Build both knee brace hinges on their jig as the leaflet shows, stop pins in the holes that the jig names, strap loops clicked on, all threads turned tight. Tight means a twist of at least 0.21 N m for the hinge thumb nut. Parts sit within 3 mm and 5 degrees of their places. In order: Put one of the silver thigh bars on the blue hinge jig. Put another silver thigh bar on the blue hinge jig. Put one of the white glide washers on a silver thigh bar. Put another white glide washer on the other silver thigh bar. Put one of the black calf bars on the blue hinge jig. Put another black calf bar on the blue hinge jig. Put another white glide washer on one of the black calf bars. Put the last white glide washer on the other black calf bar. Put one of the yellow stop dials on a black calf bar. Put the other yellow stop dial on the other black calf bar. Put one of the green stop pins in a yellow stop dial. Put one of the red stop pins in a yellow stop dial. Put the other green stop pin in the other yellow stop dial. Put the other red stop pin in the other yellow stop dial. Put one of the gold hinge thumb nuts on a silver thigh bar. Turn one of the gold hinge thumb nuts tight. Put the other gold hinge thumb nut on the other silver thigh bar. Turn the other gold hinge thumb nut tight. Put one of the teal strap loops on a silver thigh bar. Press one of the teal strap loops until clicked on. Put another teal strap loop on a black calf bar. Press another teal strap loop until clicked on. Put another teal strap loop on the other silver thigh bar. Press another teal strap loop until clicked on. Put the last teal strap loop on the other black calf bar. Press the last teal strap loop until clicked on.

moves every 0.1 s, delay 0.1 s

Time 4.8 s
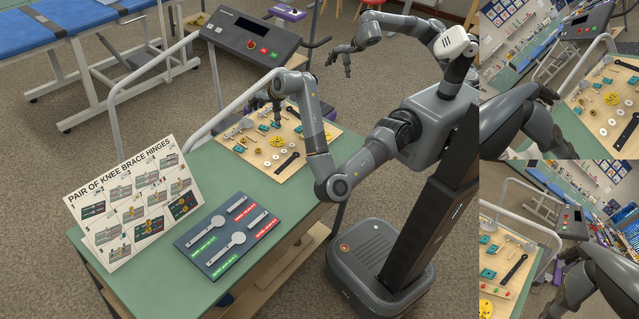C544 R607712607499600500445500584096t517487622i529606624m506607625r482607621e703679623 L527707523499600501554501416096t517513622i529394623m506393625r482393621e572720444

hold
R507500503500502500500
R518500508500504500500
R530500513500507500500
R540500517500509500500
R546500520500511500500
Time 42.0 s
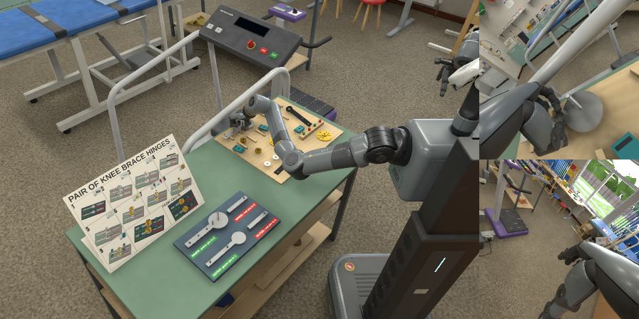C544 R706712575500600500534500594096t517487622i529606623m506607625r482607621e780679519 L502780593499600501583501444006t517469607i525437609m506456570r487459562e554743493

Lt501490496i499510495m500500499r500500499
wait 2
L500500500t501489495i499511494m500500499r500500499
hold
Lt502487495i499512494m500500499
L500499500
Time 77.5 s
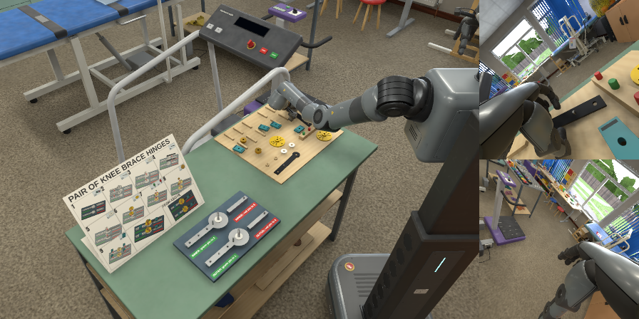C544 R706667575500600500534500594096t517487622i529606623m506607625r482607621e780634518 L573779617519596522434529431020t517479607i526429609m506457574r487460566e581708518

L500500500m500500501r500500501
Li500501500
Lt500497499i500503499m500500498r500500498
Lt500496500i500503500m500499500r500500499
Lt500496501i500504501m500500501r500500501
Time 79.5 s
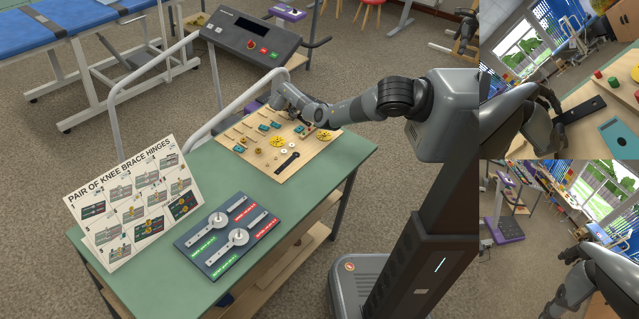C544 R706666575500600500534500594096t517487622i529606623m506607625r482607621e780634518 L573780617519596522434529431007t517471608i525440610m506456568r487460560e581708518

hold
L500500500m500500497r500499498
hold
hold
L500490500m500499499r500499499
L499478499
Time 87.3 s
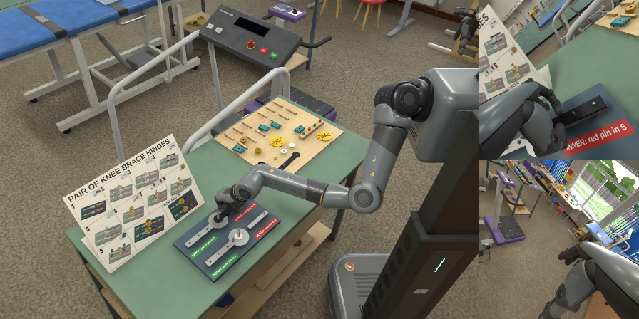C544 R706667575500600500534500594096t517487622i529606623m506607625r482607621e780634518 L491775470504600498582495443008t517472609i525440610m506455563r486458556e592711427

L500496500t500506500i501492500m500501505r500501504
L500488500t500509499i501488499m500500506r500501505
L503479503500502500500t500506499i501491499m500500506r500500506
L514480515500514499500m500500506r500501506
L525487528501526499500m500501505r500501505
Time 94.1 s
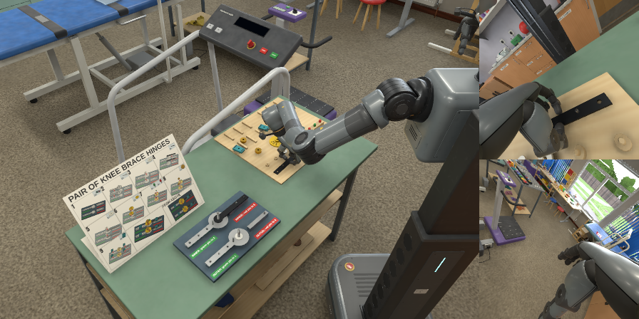C544 R706667575500600500534500594096t517487622i529606623m506607625r482607621e780634518 L555782540500600502414500551007t517471608i525439609m506455567r487459559e557705475

hold
Lt503482492i499517490m500500499r500499499
hold
Lt503481491i499517489m500500499r500499499
L500499500
Lt504480490i499518488m500500499r500500499
L500499500
Lt504479489i499519487r500500499
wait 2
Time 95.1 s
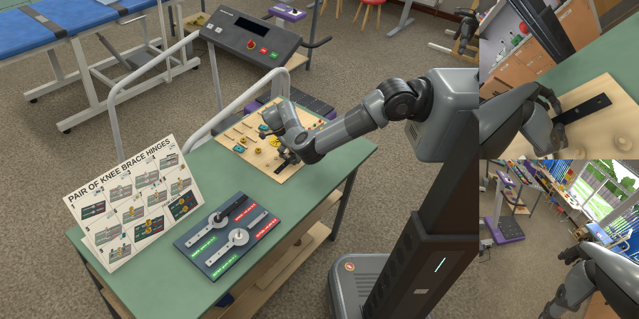C544 R706667575500600500534500594096t517487622i529606623m506607625r482607621e780634518 L555782540500600502414500551007t517471608i525439609m506456565r486457557e557705475

L500488499
L499476498500499500500
L496465492500495500500e485480482
L493458484500489500500e483474472
L487462472500480500500
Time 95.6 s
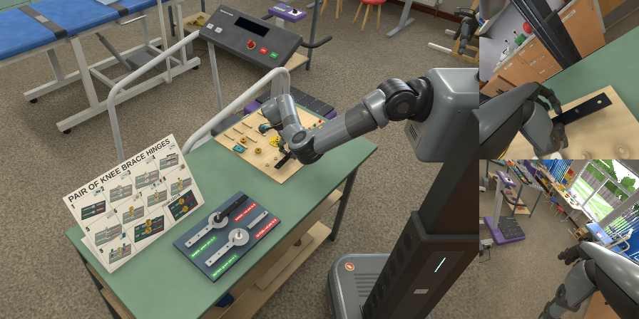C544 R706667575500600500534500594096t517487622i529606623m506607625r482607621e780634518 L554770538500600502411499546007t517471608i525439609m506456565r486457557e554701471

L481472462499471499500
L479484460499466499500
L481493462499464500500
L483498465499465500500
L483499467499465500500e528505460
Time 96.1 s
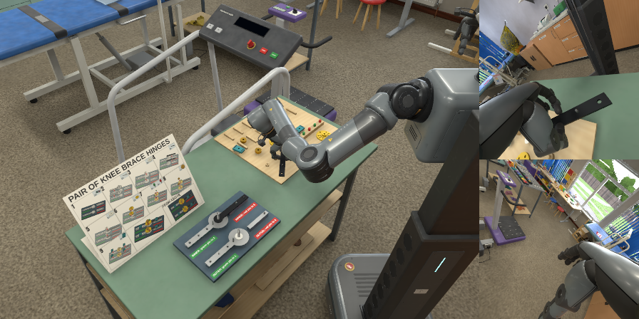C544 R706666575500600500534500594096t517487622i529606623m506607625r482607621e780634518 L544759518500600501401500490007t517471608i525439609m506456565r486457557e555692444

L484500468499465500500
L485500468499465500500
L485500469499465500500
L485500470499466500500
L485500471499466500500e535504477
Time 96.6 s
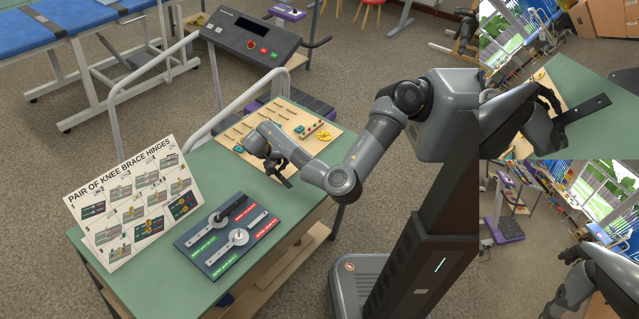C544 R706666575500600500534500594096t517487622i529606623m506607625r482607621e780634518 L535759501500600499429500430007t517471608i525439609m506456565r486457557e571693424

L486500471499465501500e542514484
L486500471499465501500e545519491
L486500471499466501500e544522498
L486500470499466501500e538516499
L485500469498465500500e532507497
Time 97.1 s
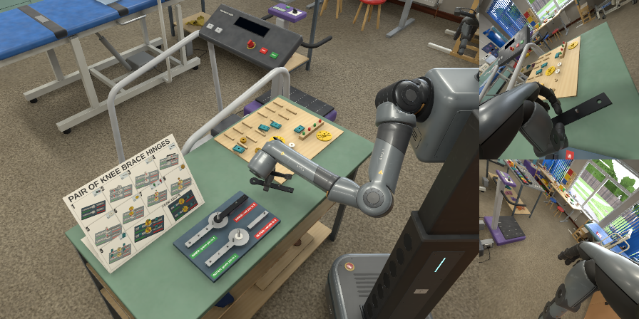C544 R706667575500600500534500594096t517487622i529606623m506607625r482607621e780633519 L526759484501600498488499401007t517471608i525439609m506456565r486457557e593701416

L484500468498465500500
L483501468498466501500
L483500466498466501500
L482500464498466501500
L481502462498467501500
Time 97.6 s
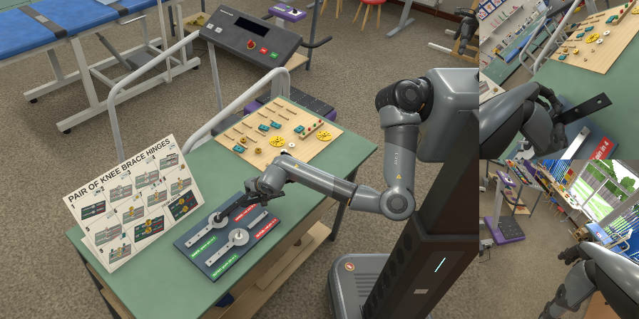C544 R706667575500600500534500594096t517487622i529606623m506607625r482607621e780633518 L517760466503600496552495415007t517471608i525439609m506456565r486457557e608703415

L481504464498470501500
L486508472499478501500
L491510482499487501500
L495508491499494500500
hold
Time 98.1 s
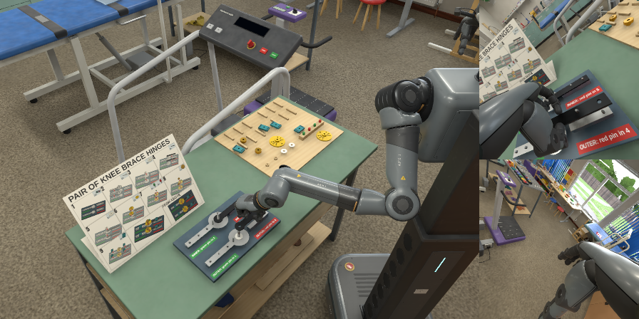C544 R706666575500600500534500594096t517487622i529606623m506607625r482607621e780633518 L509763450504600496583495444007t517471608i525439609m506456565r486457557e613707418

hold
hold
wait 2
L501501500501501502500
L501503500503501504500e506499499
L500504500
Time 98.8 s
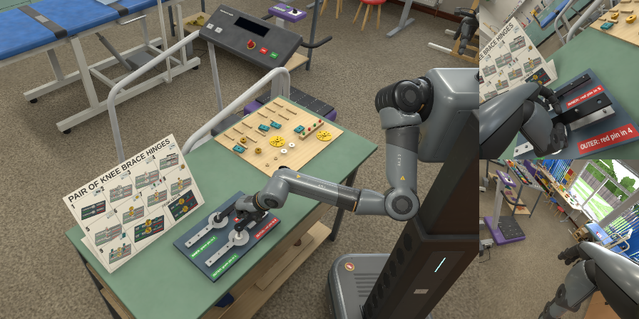C544 R706666575500600500534500594096t517487622i529606623m506607625r482607621e780633518 L509764450502600496583496444007t517471608i525439609m506456565r486457557e613707419

L500505499
L500506500
L500506501
L500506500
L501505500
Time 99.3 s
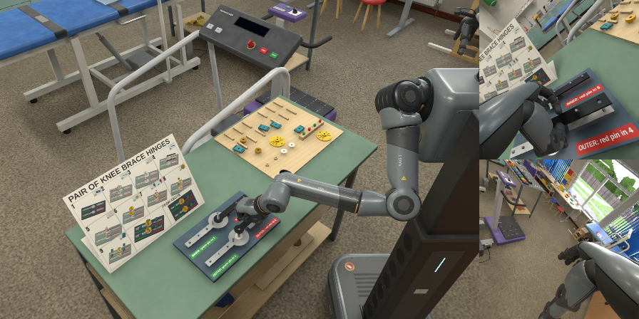C544 R706666575500600500534500594096t517487622i529606623m506607625r482607621e780634518 L509767451500600498583499444007t517471608i525439609m506456565r486457557e614708419

L501505500
L500505500
L500505500
L500505500
L500506500
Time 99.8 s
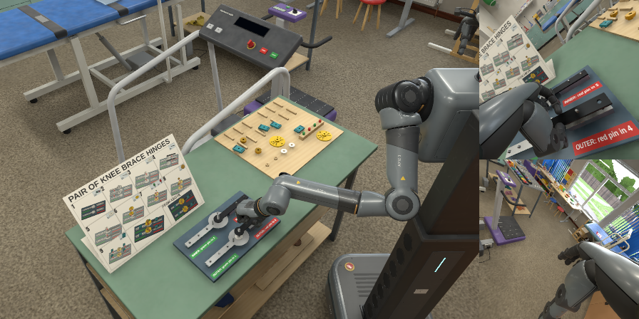C544 R706666575500600500534500594096t517487622i529606623m506607625r482607621e780634518 L509770450500600498583499444007t517471608i525439609m506456565r486457557e614708420

L500505500
hold
L500500500
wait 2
L500500500
L500501500
L500502500501499500500
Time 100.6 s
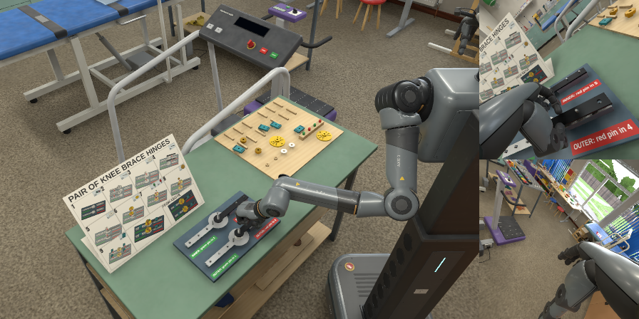C544 R706667575500600500534500594096t517487622i529606623m506607625r482607621e780634518 L509772451500600498583499444007t517471608i525439609m506456565r486457557e614709420

L500504500
L500505500
L500505500
L500504500500501500500
L500503500
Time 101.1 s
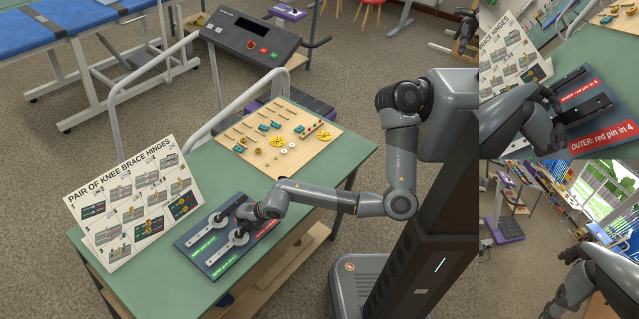C544 R706666575500600500534500594096t517487622i529606623m506607625r482607621e780634518 L509774450500600499583499444007t517471608i525439609m506456565r486457557e614709421

L500503499
L500503500
Lt505478488i499520487m500499499r500500499
hold
hold
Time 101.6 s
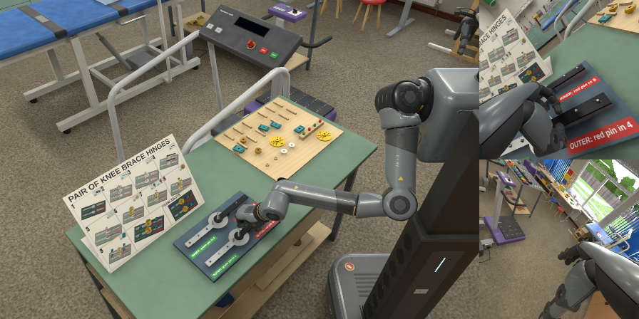C544 R706667575500600500534500594096t517487622i529606623m506607625r482607621e780634518 L509775450500600499583499444007t517471608i525439609m506455564r486457557e613710421

Lt503487494i499512493
L500499500t500499500i500501500
Lt500501500i500499500r500500501
L500498500t500502500i500498500
Lt500503500i500497500
L500497500t501506500i501493500m500501504r500501503
L501488500t500510501i501488500m500502507r500501505
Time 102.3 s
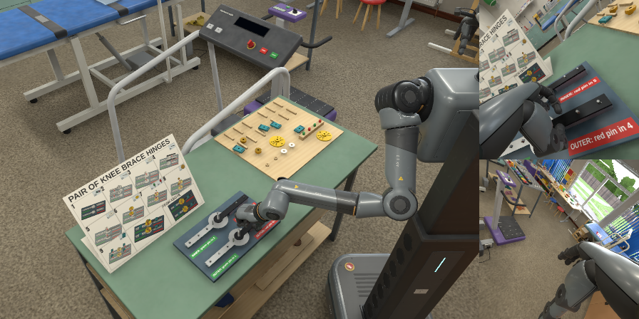C544 R706667575500600500534500594096t517487622i529606623m506607625r482607621e780634518 L509775451500600499583499444010t517473608i525438610m506455564r486457557e613709421

L502479504t500510499i501488499m500502507r500501505
L508480520500504500500t500506499m500500506r500501505
L514487538500510500500m500500504r500501505e502496496
L519495552500515499500i500499500m500500503e496494494
L521501558500518499500m500500502e493498498
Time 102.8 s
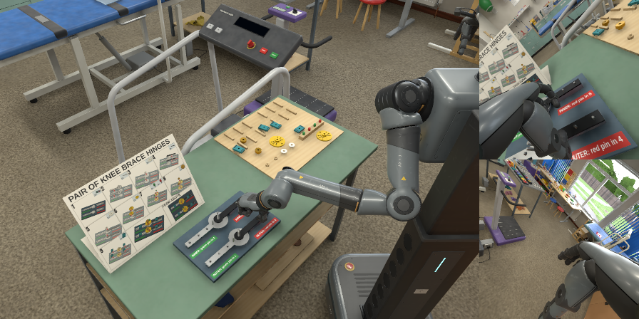C544 R706666575500600500534500594096t517487622i529606623m506607625r482607621e780634518 L512767459500600499578500438027t517484608i527424609m506456573r487459565e615708419

L522504560501520500500
L522505561501521500500
L522505559501523500500
L523505559501524500500
L522505560501524500500e466501506
